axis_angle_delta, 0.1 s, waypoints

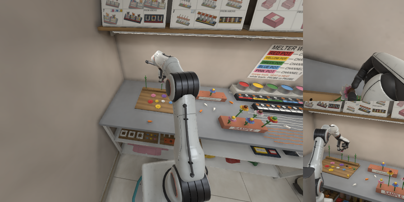R 822 -54 144, 0 0 -100, 76 -65 0, 3, tips 25 48 155, 26 80 157, 9 64 89, -15 61 80, -31 60 72. Base. Camera 23 147 688, 70 -8 -71, -12 -99 0

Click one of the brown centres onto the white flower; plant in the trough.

position: 0.0 0.0 -0.1; rotation: 0.27 0.05 -0.96 0.5; gripper: 0.1; thumb: 0.0 0.9 -0.4; index: 0.1 -0.8 -0.4; middle: 0.0 0.0 0.0; ring: 0.0 0.0 -0.1; little: 0.0 0.0 -0.1
base: 0.0 0.0 0.0
